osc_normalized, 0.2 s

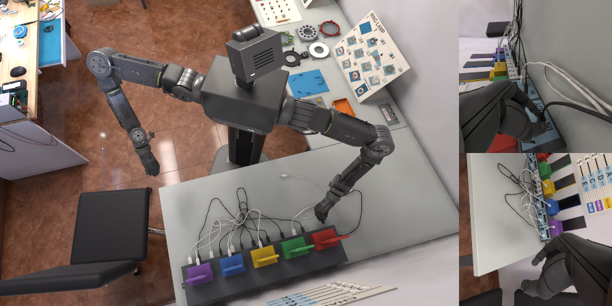R 336 -340 966, 39 -18 -90, 42 91 0, 15, tips 13 20 105, 13 59 105, 6 37 62, -8 34 55, -18 33 50. L 281 476 823, 60 38 -70, -53 85 0, 3, tips 13 -28 104, 13 -49 105, 5 -38 54, -9 -36 48, -18 -34 44. Base. Camera 585 119 2103, -36 -12 -93, -30 95 -1

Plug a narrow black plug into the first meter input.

[0.000, 0.000, 0.000, 0.000, 0.000, 0.000, 0.62, 0.000, 0.000, 0.000, 0.000, 0.000, 0.000, 0.000, 0.000, 0.000, 0.000, 0.000, 0.000, 0.000, 0.000, 0.000, 0.038, 0.000, -0.004, 0.006, -0.017, 0.016, 1.00, 0.000, 0.000, 0.000, 0.000, 0.000, 0.000, 0.000, 0.000, 0.000, 0.000, 0.000, 0.000, 0.000, 0.000, 0.000, 0.000, 0.000, 0.000]
